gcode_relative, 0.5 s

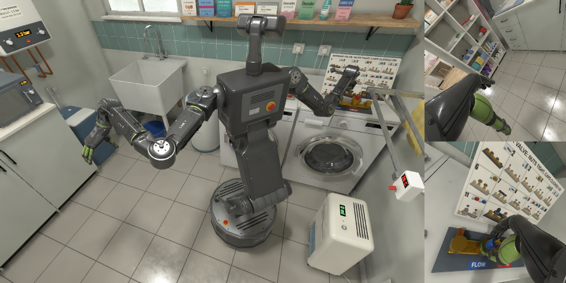R 112 -785 949, 1 1 -100, 41 -91 0, 32, tips 14 22 125, 24 69 125, 6 69 126, -10 42 57, -22 41 52. L 75 697 1084, 0 -1 -100, 24 -97 1, 96, tips 15 12 123, 21 -106 124, 4 -106 125, -13 -107 122, -28 -104 102. Base. Camera -689 469 1700, 68 -25 -68, -39 -92 -5

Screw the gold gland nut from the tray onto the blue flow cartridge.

T1 G91 G1 X50.6 Y27.7 Z49.9 A-0.1 B-0.2 C0.5 S70.1
T1 M100 (thumb) 1.2 -7.9 -0.6
T1 M100 (index) 0.0 11.6 0.9
T1 M100 (middle) 0.0 9.5 -0.1
T1 M100 (ring) 0.1 -1.6 5.6
T1 M100 (little) -0.6 -0.3 4.3
